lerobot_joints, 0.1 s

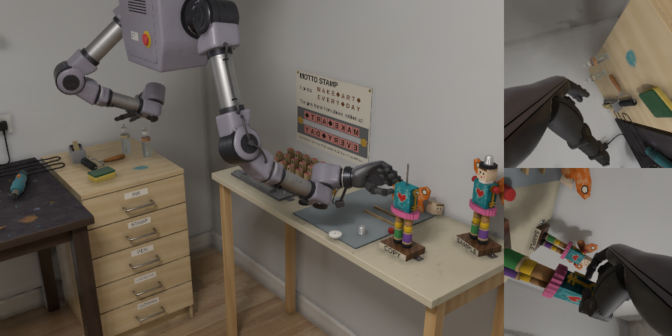R joints -10 23 64 -99 -54 56, 395 -580 980, 1 -100 -3, 99 0 17, 7, tips 15 30 109, 22 61 110, 5 44 70, -11 40 61, -28 39 55. L joints -55 15 122 -48 -92 32, 23 484 1012, -69 59 -42, -71 -66 24, 96, tips 15 12 123, 26 -105 124, 5 -106 125, -16 -106 122, -40 -102 103. Torso joints 788. Base. Camera -762 -1586 1643, 51 78 -37, 83 -56 -3
{"right_j1.pos": -9.6, "right_j2.pos": 22.6, "right_j3.pos": 64.4, "right_j4.pos": -98.6, "right_j5.pos": -54.2, "right_j6.pos": 55.8, "right_grip.pos": 7, "right_thumb_x.pos": 15.3, "right_thumb_y.pos": 30.2, "right_thumb_z.pos": 108.6, "right_index_x.pos": 22.1, "right_index_y.pos": 61.0, "right_index_z.pos": 109.8, "right_middle_x.pos": 5.0, "right_middle_y.pos": 43.6, "right_middle_z.pos": 69.5, "right_ring_x.pos": -11.4, "right_ring_y.pos": 40.4, "right_ring_z.pos": 61.2, "right_little_x.pos": -27.5, "right_little_y.pos": 39.4, "right_little_z.pos": 54.6, "left_j1.pos": -55.1, "left_j2.pos": 15.2, "left_j3.pos": 122.3, "left_j4.pos": -47.7, "left_j5.pos": -92.2, "left_j6.pos": 32.5, "left_grip.pos": 100, "left_thumb_x.pos": 15.0, "left_thumb_y.pos": 12.0, "left_thumb_z.pos": 123.1, "left_index_x.pos": 25.9, "left_index_y.pos": -105.4, "left_index_z.pos": 124.4, "left_middle_x.pos": 5.0, "left_middle_y.pos": -106.2, "left_middle_z.pos": 125.3, "left_ring_x.pos": -16.1, "left_ring_y.pos": -106.3, "left_ring_z.pos": 121.7, "left_little_x.pos": -39.7, "left_little_y.pos": -102.0, "left_little_z.pos": 103.2, "t1.pos": 787.8, "forward.pos": 0.0, "left.pos": 0.0, "turn_left.pos": 0.0}

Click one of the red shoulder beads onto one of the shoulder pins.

{"right_j1.pos": -9.9, "right_j2.pos": 20.5, "right_j3.pos": 66.8, "right_j4.pos": -96.2, "right_j5.pos": -53.6, "right_j6.pos": 53.4, "right_grip.pos": 18, "right_thumb_x.pos": 15.3, "right_thumb_y.pos": 23.1, "right_thumb_z.pos": 109.4, "right_index_x.pos": 22.8, "right_index_y.pos": 67.9, "right_index_z.pos": 109.8, "right_middle_x.pos": 5.0, "right_middle_y.pos": 43.6, "right_middle_z.pos": 73.5, "right_ring_x.pos": -11.6, "right_ring_y.pos": 40.7, "right_ring_z.pos": 64.6, "right_little_x.pos": -27.5, "right_little_y.pos": 38.4, "right_little_z.pos": 58.6, "left_j1.pos": -55.1, "left_j2.pos": 15.2, "left_j3.pos": 122.3, "left_j4.pos": -47.6, "left_j5.pos": -92.2, "left_j6.pos": 32.4, "left_grip.pos": 100, "left_thumb_x.pos": 15.0, "left_thumb_y.pos": 12.0, "left_thumb_z.pos": 123.1, "left_index_x.pos": 25.9, "left_index_y.pos": -105.4, "left_index_z.pos": 124.4, "left_middle_x.pos": 5.0, "left_middle_y.pos": -106.2, "left_middle_z.pos": 125.3, "left_ring_x.pos": -16.1, "left_ring_y.pos": -106.3, "left_ring_z.pos": 121.7, "left_little_x.pos": -39.7, "left_little_y.pos": -102.0, "left_little_z.pos": 103.2, "t1.pos": 787.8, "forward.pos": 0.2, "left.pos": -0.2, "turn_left.pos": 0.0}
